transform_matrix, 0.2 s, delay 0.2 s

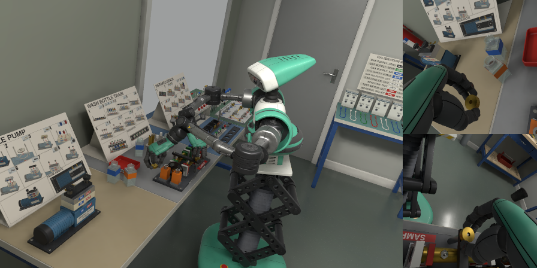R 341 116 93, 0 0 -100, -80 60 0, 19, tips 15 32 124, 24 66 125, 6 65 125, -10 40 63, -21 39 57. L 501 332 136, 0 0 -100, -87 -49 0, 18, tips 14 -29 124, 23 -63 125, 6 -63 125, -11 -43 56, -22 -42 51. Base. Camera 255 1543 882, 5 -91 -42, -98 -14 17
right matrix: -0.603 -0.798 0.004 0.341 -0.798 0.603 0.000 0.116 -0.003 -0.003 -1.000 0.093; gripper: 0.019; thumb: 0.015 0.032 0.124; index: 0.024 0.066 0.125; middle: 0.006 0.065 0.125; ring: -0.010 0.040 0.063; little: -0.021 0.039 0.057
left matrix: 0.492 -0.870 -0.001 0.501 -0.870 -0.492 0.005 0.332 -0.005 -0.001 -1.000 0.136; gripper: 0.018; thumb: 0.014 -0.029 0.124; index: 0.023 -0.063 0.125; middle: 0.006 -0.063 0.125; ring: -0.011 -0.043 0.056; little: -0.022 -0.042 0.051
base: 0.000 0.000 0.000

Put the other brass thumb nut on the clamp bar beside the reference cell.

right matrix: -0.994 -0.112 0.014 0.340 -0.112 0.994 -0.002 0.115 -0.013 -0.003 -1.000 0.094; gripper: 0.001; thumb: 0.019 0.059 0.112; index: 0.022 0.051 0.121; middle: 0.005 0.050 0.119; ring: -0.010 0.040 0.060; little: -0.021 0.040 0.054
left matrix: 0.492 -0.870 -0.001 0.501 -0.870 -0.492 0.005 0.332 -0.005 -0.002 -1.000 0.137; gripper: 0.003; thumb: 0.017 -0.052 0.116; index: 0.022 -0.049 0.120; middle: 0.006 -0.053 0.122; little: -0.022 -0.042 0.050
